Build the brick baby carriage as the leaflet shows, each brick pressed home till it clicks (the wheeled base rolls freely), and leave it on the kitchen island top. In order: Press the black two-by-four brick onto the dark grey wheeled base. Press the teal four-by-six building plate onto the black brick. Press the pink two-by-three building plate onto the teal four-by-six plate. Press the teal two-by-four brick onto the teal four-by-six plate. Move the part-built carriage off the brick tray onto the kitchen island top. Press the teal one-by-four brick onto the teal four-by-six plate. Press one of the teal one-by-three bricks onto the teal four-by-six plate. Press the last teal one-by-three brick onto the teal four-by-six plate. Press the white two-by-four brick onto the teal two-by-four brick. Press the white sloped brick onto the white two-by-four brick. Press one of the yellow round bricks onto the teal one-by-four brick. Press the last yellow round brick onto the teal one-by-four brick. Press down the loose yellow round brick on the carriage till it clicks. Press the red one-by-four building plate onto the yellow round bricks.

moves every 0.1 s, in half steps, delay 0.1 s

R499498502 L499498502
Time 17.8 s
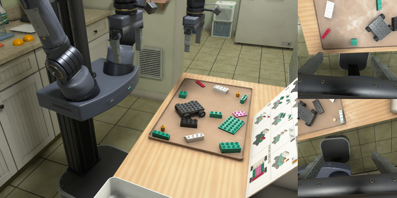C531 R484580446500600500450500413110e408524464 L545599517500600500451500413110e501526580

B501496497
B504486490
B508472479
B511459470
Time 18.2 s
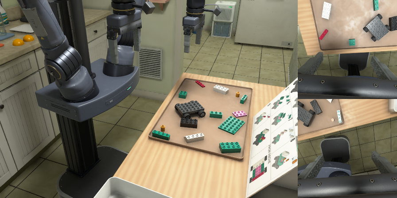C531 R482580442500600500449500414110e406524462 L544599512500600500449500414110e501526577

B513449463
R495500497 B515442458
B515441457
B514442458
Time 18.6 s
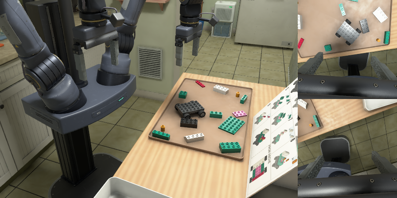C531 R463580414500600500439500421110e392524445 L533599477500600500439500420110e498526550

B512450463
B511459469
L501500506 B508470477
B504485489
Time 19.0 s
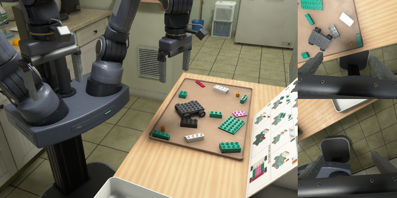C531 R443580391500600500431501427110e375524428 L519599446500600500432500427110e492526520

hold
hold
hold
hold
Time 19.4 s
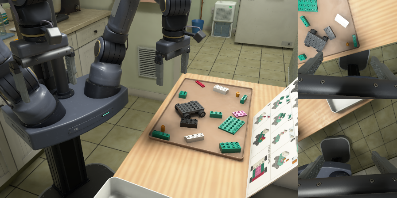C531 R441580390500600500431500428110e371524425 L518599444500600500431500428110e490526515

hold
hold
hold
R500500502 L500500502500498500500
R502502501500498498497 L501504504500496500500
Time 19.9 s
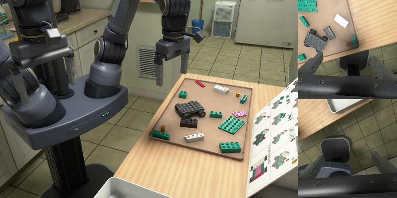C531 R441580389500600500431500428110e372524425 L518599443500600500431500428110e490526515

R507510503498492492500 L503506505500494500500
R513518503497488488495 L504508507500492500500
R522526505496484482500 L506514509500488500500
R528532506496478476500 L513522509500484500500
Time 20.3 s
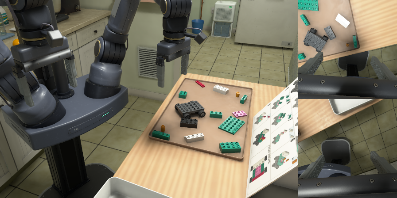C531 R443583389505600499434503425105e371524426 L519601444500600500434500425110e491526515

R530536505496476474500 L515530513500482500500
R532536505496474474497 L518534516500482500460
R532536507495474472500 L523538519500482498460
R532538507495474472500 L525542521500482498460
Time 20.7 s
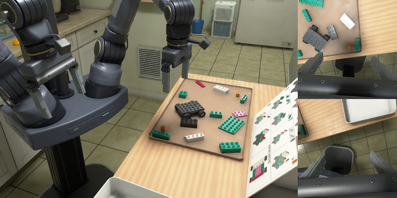C531 R450590390522597499450511414102e368524428 L522607446500600500444500417110e492526515

R532538507495474472500 L528546522500482500500
R533538509494474473497 L528546522498482500500
R533538509494474473500 L528546524498480500460
R530536507495474472500 L526544523500482500460
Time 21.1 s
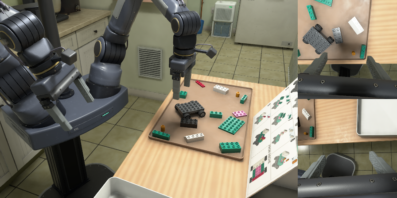C531 R457599391541591502470516406099e368524429 L528616450500600500455500410083e494527514

R530536507495474472500 L525546519500482500460
R530536507495474472497 L523548517500482500500
R531534509494474473500 L518546516500482500500
R531536509494474473500 L516544515500482498500
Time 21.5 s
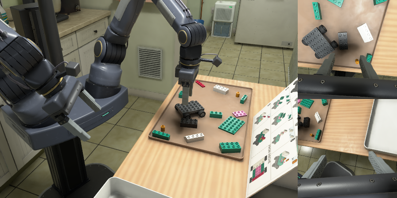C531 R464607392558581508491516402096e371524425 L534627454499600500468500405049e497529512

R531536509495472472500 L511542510500486498500
R531536509495472472497 L506540507500488500500
R529534510494474473500 L503534505500492500500
R529534510494474473500 L503532503500494500500
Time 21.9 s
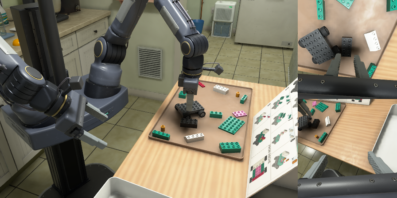C531 R471615394570569518513513402093e376527415 L536636456500600500479500402030e500531509

R527534510494474473500 L500526502
R525532509494476475497 L499522502
R520524508495480479500 L499514502
R516516506496486484500 L499508502
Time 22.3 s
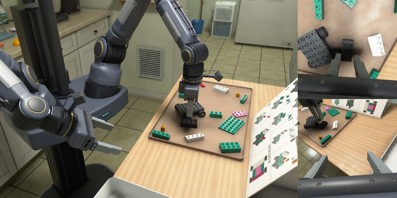C531 R477622395577556529533504406090e380535401 L537642456500600500481500402030e502533506

R510510506498490490500 L499504502
R503504503 L500502502
R499500502500498498500
R499500502500500500497
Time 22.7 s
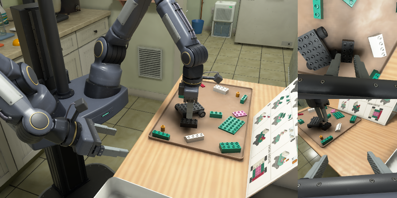C531 R479625396579550535540500408090e381540394 L537643456500600500481500402030e503534506

hold
R499500502500500500500 L498500500
R499498502500500500497
hold
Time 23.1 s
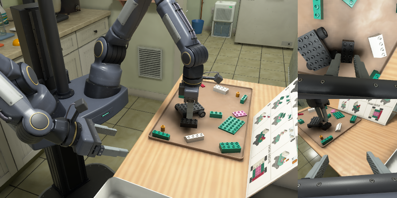C531 R479625396579550535540500408087e381540394 L537644456500600500481500402030e503534505

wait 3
L499498502
R499498502 L499496502
hold
L499498502
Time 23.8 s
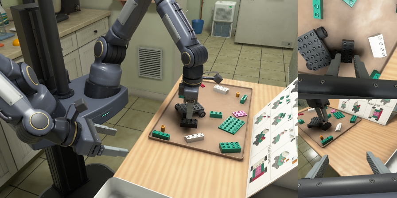C531 R479625396579550535540500408087e381540394 L537643456500600500481500402030e503534506

hold
hold
L499510502
L499522502500500498500
L500530502
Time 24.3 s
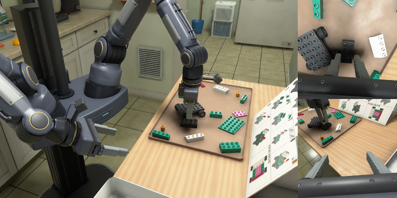C531 R479625396579550535540500408087e381540394 L537645457500600500481500402030e503534505

L500530502
L499522502
L499512502
hold
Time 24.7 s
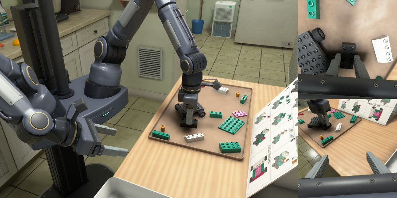C531 R479625396579550535540500408087e381540394 L537650457500600500481500402030e505536503

hold
L498500500500500500470
hold
hold
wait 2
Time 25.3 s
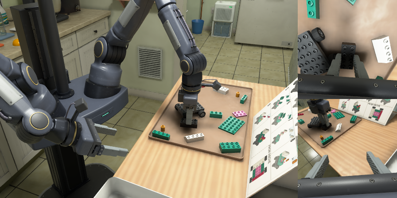C531 R479625396579550535540500408087e381540394 L537651457500600500481500402025e505536502

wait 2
L499492502
L499478502
L499454502500498500500
L501438504500494500500
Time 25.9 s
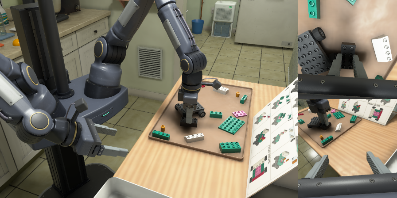C531 R479625396579550535540500408087e381540394 L537649457500600500481500402024e504535503

L502444516500484500500
L504464534500472500500
L509484555500464500500
L510494569500460500500
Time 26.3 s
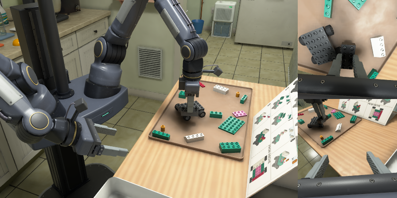C531 R479625396579550535540500408087e381540394 L537638460500600500493500400024e500531509

L511498573500460500500
L509500566500462500500
L507500546500468502500
L504502526500476500500
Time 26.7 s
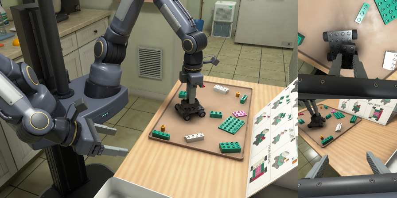C531 R479625396579550535540500408087e381540394 L540638474500600500521500402024e497529517

L500508510502488500500
L499512504
L499508502500500500500
L499504502
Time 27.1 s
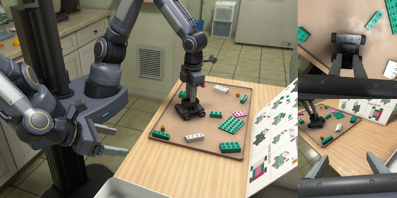C531 R479625396579550535540500408087e381540394 L540639477500600501532501405024e497529517

hold
hold
hold
L500504500500498500500
L500506500500496500500
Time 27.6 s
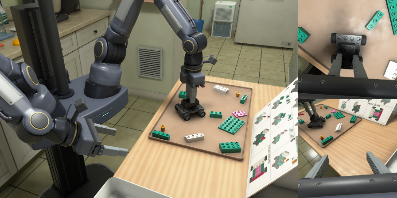C531 R479625396579550535540500408087e381540394 L540640477500600500532500405024e497529517

L500508500
L500508502
L499508502
L499510502
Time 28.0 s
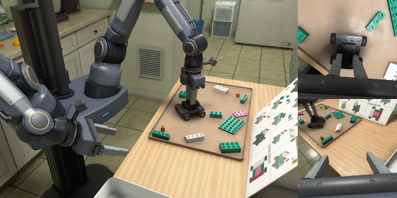C531 R479625396579550535540500408087e381540394 L540642477500600500533500406024e498529515

L497514503
L499516502
L499518502
L499522502
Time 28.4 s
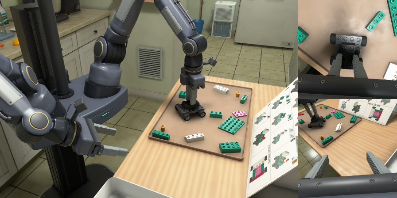C531 R479625396579550535540500408087e381540394 L540642477500600500533500406024e498529515

L496524501
L496522501
L497524503
L499526502
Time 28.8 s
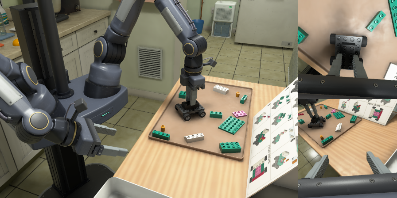C531 R479625396579550535540500408087e381540394 L540643477500600500533500406024e499530515

L499528502
hold
hold
L499520502
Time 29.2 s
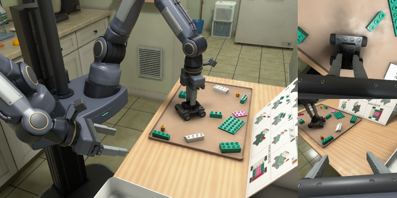C531 R479625396579550535540500408087e381540394 L541643477500600500533500406024e499530515

L499512502
R500498502 L497506503
L496500501500500500510
L496500501500500500507
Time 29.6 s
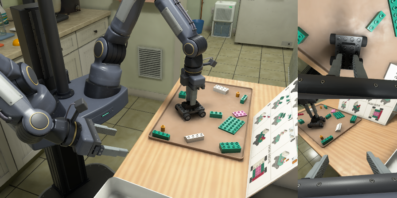C531 R479625396579550535540500408087e381540394 L540643477500600500533500406024e498530515

hold
L499500502
hold
hold
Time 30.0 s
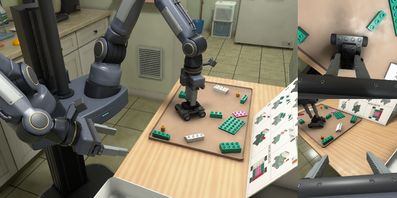C531 R479625396579550535540500408087e381540395 L540643477500600500534500406031e498529515

L499498502
L500490500
L502480500
L513470493500494500500
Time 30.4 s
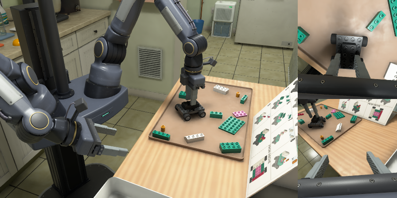C531 R479625396579550535540500408087e381539395 L541641477500600500534500406031e498529515

L527466483498488500530
L548478470500480500500
L566492460500472500500
L579500452500468500500
